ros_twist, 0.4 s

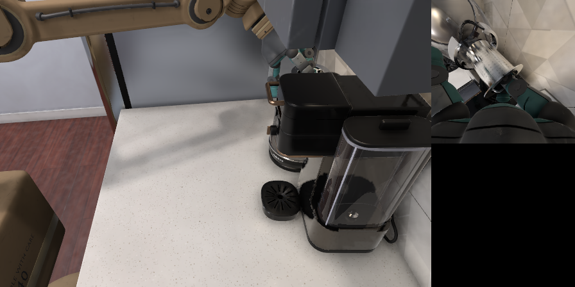R 854 184 247, 64 -42 -64, 53 -35 77, 52, tips 0 -96 108, 4 2 116, -8 5 119. Camera 611 -379 572, 5 74 -67, 100 -9 -3

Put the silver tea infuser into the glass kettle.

twist: {linear: {x: 0.003, y: -0.002, z: -0.092}, angular: {x: 0.14, y: 0.23, z: 0.00}}
gripper: {position: 0.038}
thumb: {thumb_x: 0.000, thumb_y: 0.000, thumb_z: 0.000}
index: {index_x: 0.000, index_y: 0.000, index_z: 0.000}
middle: {middle_x: 0.000, middle_y: 0.000, middle_z: 0.000}
